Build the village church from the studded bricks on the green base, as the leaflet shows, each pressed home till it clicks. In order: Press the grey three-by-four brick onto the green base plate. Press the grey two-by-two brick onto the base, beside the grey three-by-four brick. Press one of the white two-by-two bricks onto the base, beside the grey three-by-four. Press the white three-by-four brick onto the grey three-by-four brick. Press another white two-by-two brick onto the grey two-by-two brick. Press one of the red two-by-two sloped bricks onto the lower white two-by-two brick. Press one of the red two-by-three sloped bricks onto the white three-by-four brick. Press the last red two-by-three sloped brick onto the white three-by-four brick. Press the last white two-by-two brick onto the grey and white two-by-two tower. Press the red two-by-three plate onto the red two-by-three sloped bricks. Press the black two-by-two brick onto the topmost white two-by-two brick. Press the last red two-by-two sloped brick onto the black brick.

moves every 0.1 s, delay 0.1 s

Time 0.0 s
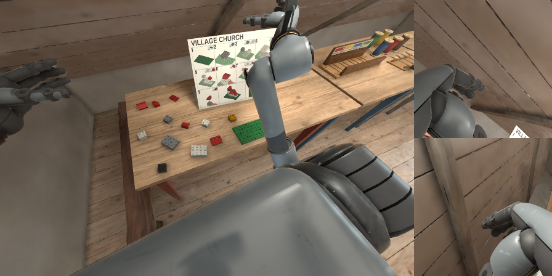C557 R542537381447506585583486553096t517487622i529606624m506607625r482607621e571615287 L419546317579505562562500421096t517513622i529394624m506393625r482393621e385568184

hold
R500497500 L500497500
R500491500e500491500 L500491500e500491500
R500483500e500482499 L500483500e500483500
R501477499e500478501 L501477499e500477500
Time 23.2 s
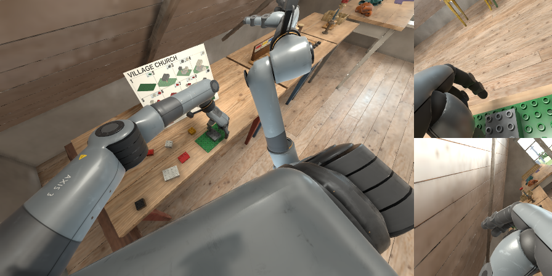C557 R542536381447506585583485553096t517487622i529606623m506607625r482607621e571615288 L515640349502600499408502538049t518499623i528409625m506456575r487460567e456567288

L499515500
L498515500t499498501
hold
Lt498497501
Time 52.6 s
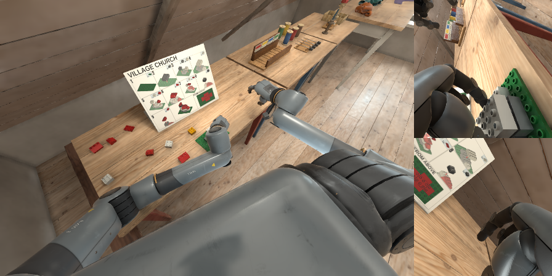C557 R561617385505585553447457573036t517510623i527582625m506543575r487540567e616581265 L510638351461583540440511421028t518487624i526430625m506455563r486457556e440606261

hold
hold
L500504500500500501500t503479497i498520494
L500507500t501500500i500501500
L500504500500500501500t501501500i500499500
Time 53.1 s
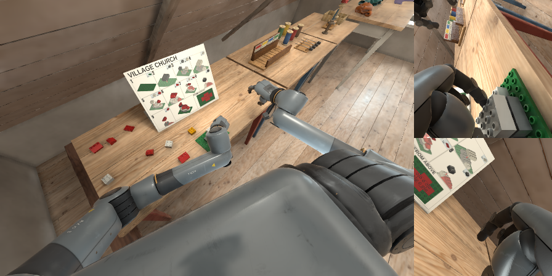C557 R561617385505585553447457573036t517510623i527582625m506543575r487540567e616581265 L510639351461583540440511420028t516487623i526430625m506455563r486457556e441606261

L499500500t501501500i500498500
L499495500t501501500i500499500
L500493500t500502500i500498500
L501489500499500499500t500505500i501491500m500501504r500501504
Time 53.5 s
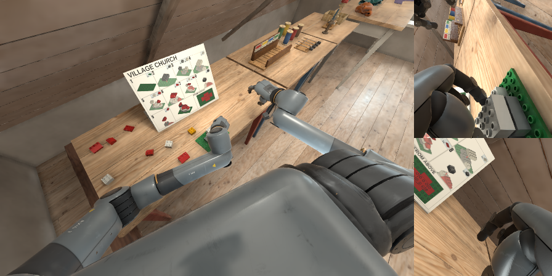C557 R561617385505585553447457573036t517510623i527582625m506543575r487540567e616581265 L510638350460583540440510420032t517489623i526427625m506455563r486457556e441606261

L502486501496500496500t500504500i501489500m500502507r500501505
L506490504491500490500t500501500i501493500m500502507r500500506e500494507
L509495506486500485500t500498500m500500506r500501506e497489513
L510496506482501481500m500499505e498488513
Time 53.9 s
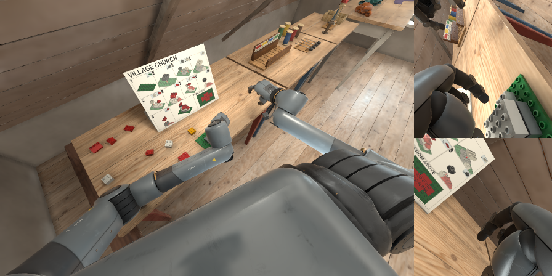C557 R561617385505585553447457573036t517510623i527582625m506543575r487540567e616581265 L512634351469590532441509419039t517493623i527417625m506457570r487458562e441603265

L510498506481501480500t500498500r500501504e496487513
L510499506483500482500r500501502e496486514
L509500505486500485500e495486513
L506504503492500491500e496491507
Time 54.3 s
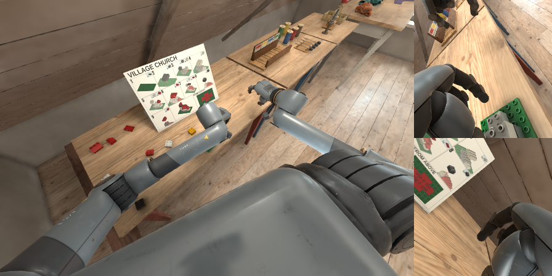C557 R561617385505585553447457573036t517510623i527582625m506543575r487540567e616581265 L518633353496600507443503418038t517491623i527417625m506456574r487460566e439597271

L501510501497500497500
L499513499
L498517500
L499516501
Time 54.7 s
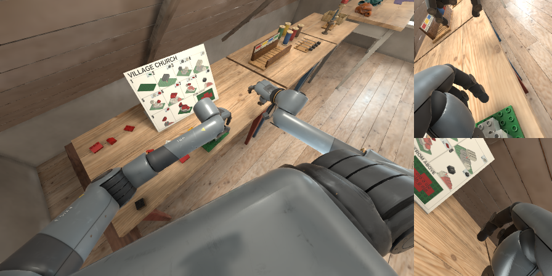C557 R561617386505585553447457573036t517510623i527582625m506543575r487540567e616581265 L519636354502600502443502418038t517491623i527417625m506456574r487460567e440596272

Lt500498501
L497510501t500497501
L496503501
L495497503t501497501
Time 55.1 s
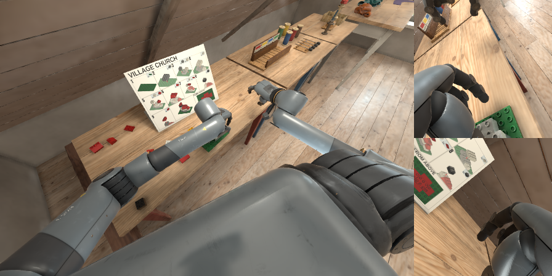C557 R561617386505585553447457573036t517510623i527582625m506543575r487540567e616581265 L519636354501600500442501418038t516491623i527417625m506456574r487460567e440596272

L492492507
L484492515
L478498520t500501500
L483506516
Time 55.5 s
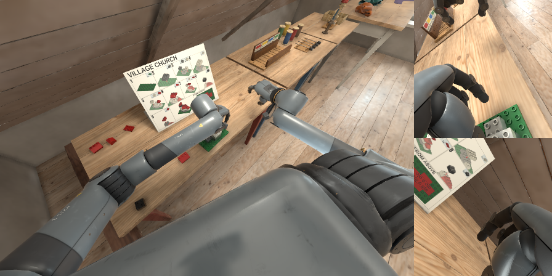C557 R561617385505585553447457573036t517510623i527582625m506543575r487540567e616581265 L514633358501600502443502418036t517489624i527417625m506456574r487460567e437594273

L492511508
L498512502
L499515500t498500500
L498516500
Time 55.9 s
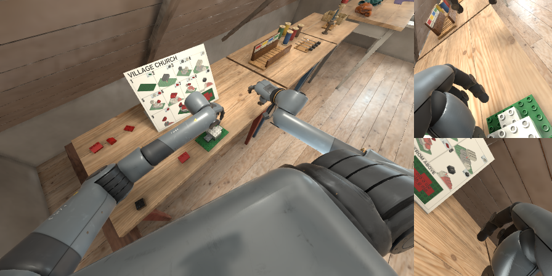C557 R561617386505585553447457573036t517510623i527582625m506543575r487540567e616581266 L511635362502600502443503418038t517491624i527417625m506456574r487460567e438594274

L498514500t500499500
L498509500
L498502500
L501495498
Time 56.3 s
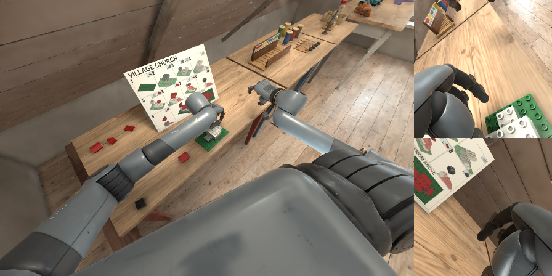C557 R561617385505585553447457573036t517510623i527582625m506543575r487540567e616581265 L511636361501600501443501418037t516490623i527417625m506456574r487460567e438594274

L505491494
L515492485
L522497478
L518504483
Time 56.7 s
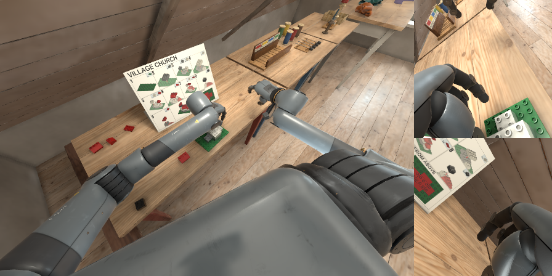C557 R561617385505585553447457573036t517510623i527582625m506543575r487540567e616581265 L515633357502600502443502418037t517490624i527417625m506456574r487460567e439596272

L508511493
L501514498
L499515499
L499517500
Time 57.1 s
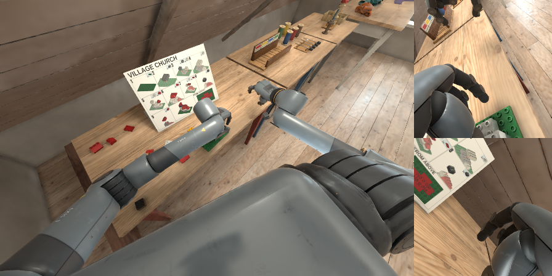C557 R561617385505585553447457573036t517510623i527582625m506543575r487540567e616581265 L519636354502600502443503418037t516490623i527417625m506456574r487460567e440597271

L498518501t502500501
hold
L497517501t504500501
hold
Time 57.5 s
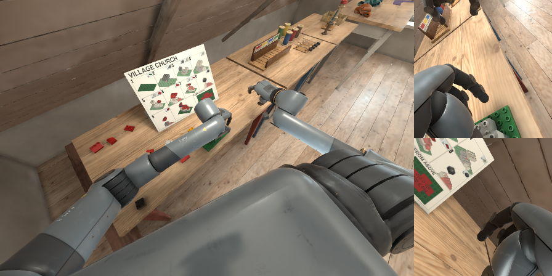C557 R561617386505585553447457573036t517510623i527582625m506543575r487540567e616581266 L519636354501600501442501418038t514491623i527417625m506456574r487460567e441597272

hold
R491502497500498499500 L497510501t505499502
R481503491499496499500 L497503501
R469504484499494499500 L497497501t505500502
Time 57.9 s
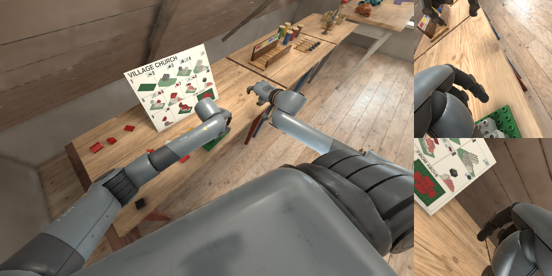C557 R557618383504585553445458572036t517510623i527582625m506543575r487540567e616581265 L519636354500600501442501418037t517490624i527417625m506456574r487460567e440596272

R459503477500492498500 L498492499e493499500
R452503473500489498500 L496484497502500499500t502501500
R450503471499488498500 L490478496502500500500t499500499
R450504471499487497500 L476478491502500501500t497500499
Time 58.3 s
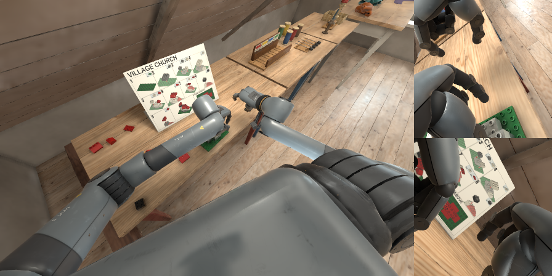C557 R537619372499585552433460563036t517510623i527582625m506543575r487540567e614584266 L517629353501600503443503418037t520490625i527417625m506456574r487460567e436596271

R449504472499486497500e499498518 L461480485502500502500e461498490
R449504472499485497500 L450485480502500503500e453498483
R449504471500484497500 L445490477503500504500
R449504471500484497500 L445492477503500504500
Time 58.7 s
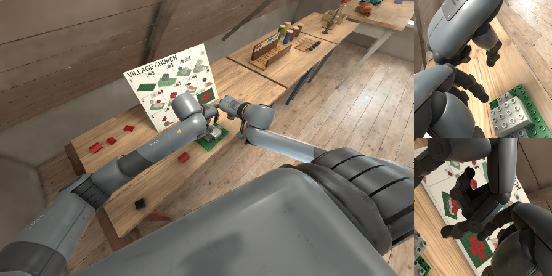C557 R515621359492586551419464547036t517510623i527582625m506543575r487540567e613584274 L497622344497600507443504418037t517490624i527417625m506456575r487460567e418596263

R450504471500484497500 L445493477502500505500
R450504472500483497500 L445494477502500505500
R450505471500482497500 L445492479503500505500
R450506469501482496500i500499500 L444490480504499505500
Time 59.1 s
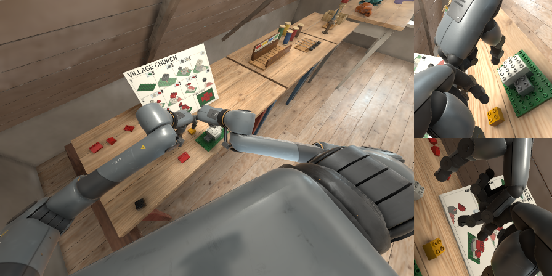C557 R492622347484586548409468526037t517510623i527583625m506543575r487540567e606588288 L473620333489599512441504419035t517490624i526421625m506456575r487460567e401595247

R450508468501481496500 L443488481504498504500i501496500
R450509466502480496500t500501500 L443487483504498504500i501493499
R450510465503480496500i499496500 L443485485504497504500i501490499
R451512463504479496500 L442483487505496504500i501487499
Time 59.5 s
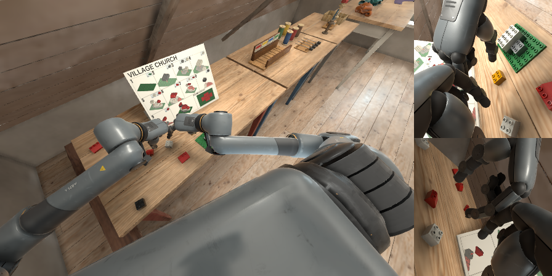C557 R470622336476587544404472503037t517511623i527586624m506543575r487540567e592593303 L449619322481597518439503421032t517490624i526427625m506456575r487460567e388589226

R451514460505478496500i499494501 L441481488505495503500i502484499
R449504467507480498500 L446491480501497503500i501490499
R449504471505481497500i500501500 L445494478503498504500i500501500
R449504472504482497500 L444495477503498505500i500505501e491446451
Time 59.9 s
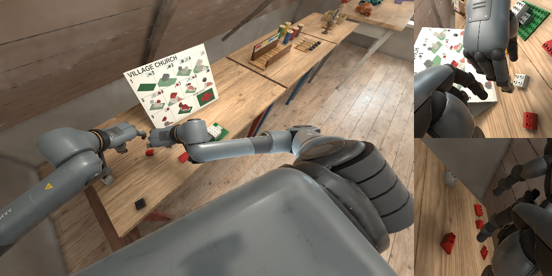C557 R448627321469586541406478474034t517511623i527580625m506543575r487540567e573597313 L424613315475594525441506419039t517490624i527413624m506456575r487460567e380573204

R450504471503484498500 L444494477503499505500e496434458
R450504471503484499500i500501500 L445493477503499504500e503425463
R451503472502485499500 L446494477504499504500e511418473
R458502476502488499500 L453495482504499504500e517415494
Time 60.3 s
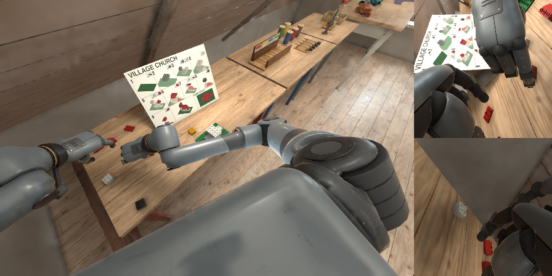C557 R426629308462585537414483451035t517511623i527581625m506543575r487540567e551596320 L399610305468590530442506419037t517490624i527417625m506456575r487460567e382541188

R466502481501491500500 L465496487502500504500e517429509
R469502483501492500500 L470497487501501503500
R467504483501492500500 L465495485502501502500
R464506479501491500500 L461496482502500502500
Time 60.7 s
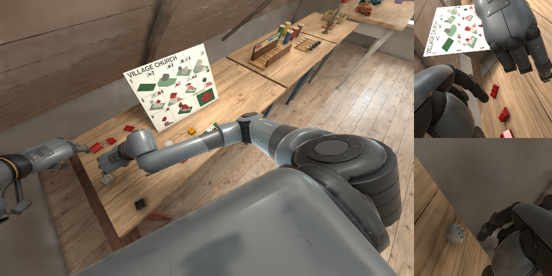C557 R410630299458584534422485440035t517511623i527582625m506543575r487540567e534594320 L383607298464587533441506420037t517490624i527417625m506456575r487460567e388520188

R464508479501492500500 L459496481
R470514482501493500500 L462496483501500502500
R478518487501494500500 L468497486501500503500
R488516493 L477498491
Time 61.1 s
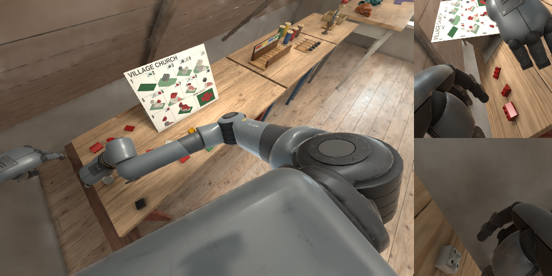C557 R397636292455584530429487431035t517511623i527582625m506543575r487540567e520591317 L367605291461585535441506420037t517490624i527417625m506456575r487460567e391517185

R496512498500498501500 L486499494
R500507500 L494499497
R501502501500500500500
hold
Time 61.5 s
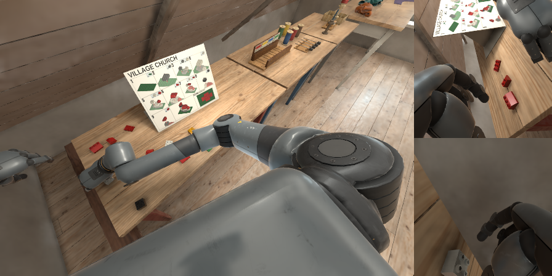C557 R396639291454584530430487430035t517511623i527582625m506543575r487540567e519592316 L363605290461585535441506420037t517490624i527417625m506456575r487460567e391516185

hold
R500502501t500503500i500497500 L500500500501500500500
R501505503t500505500i499495500
R501508504500501500500
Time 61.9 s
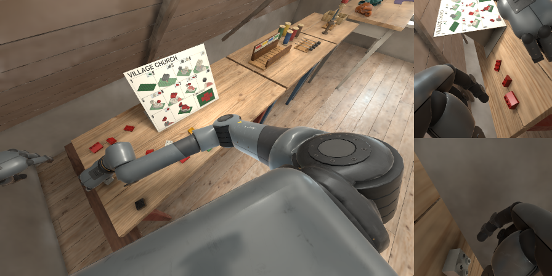C557 R396640292454584530430487430031t517513623i526579625m506543575r487540567e520592316 L363605290461585536441507420037t517490624i527417625m506456575r487460567e392517185

R501510504t500504500i499495500
R500511502t500503500i499495500
R500511501t500503500i499495500
R501509500t500503500i499495500
